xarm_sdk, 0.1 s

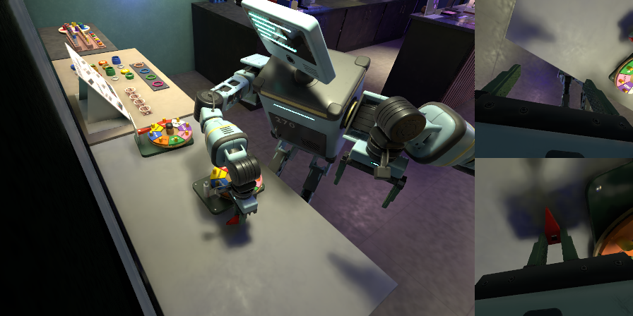R 565 48 34, 1 0 -100, -44 -90 0, 23. L 457 329 265, 0 0 -100, 0 -100 0, 110. Base. Camera 1009 329 740, -62 -43 -65, -60 80 5
right.set_servo_cartesian([565.1, 48.3, 33.7, -179.9, -0.4, -25.9])
right.set_gripper_position(174)
left.set_servo_cartesian([457.1, 328.5, 265.5, 180.0, 0.0, 0.0])
left.set_gripper_position(850)
base.move(0.0, 0.0, 0.0)

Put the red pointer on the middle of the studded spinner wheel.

right.set_servo_cartesian([565.0, 42.5, 40.7, -180.3, 0.2, -16.9])
right.set_gripper_position(89)
left.set_servo_cartesian([457.2, 328.6, 265.4, 180.0, 0.0, 0.0])
